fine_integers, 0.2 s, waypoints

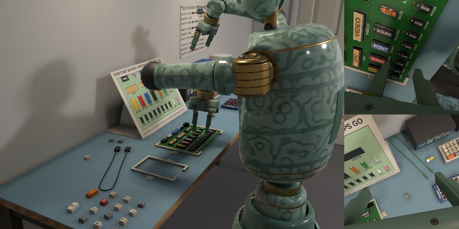R 489 -364 334, 40 -12 -91, -22 -97 3, 110. L 327 -8 69, 1 25 -97, -99 -10 -3, 41. Base. Camera -139 1121 574, 44 -83 -34, -89 -47 0
48939,-36439,33402,29751,-3233,6499,11000,32719,-794,6907,-21817,19664,2425,4072,0,0,0

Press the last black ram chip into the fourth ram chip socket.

48942,-36420,33385,29749,-3231,6496,11000,32800,-16,11899,-24348,17702,1386,6589,0,-7,0
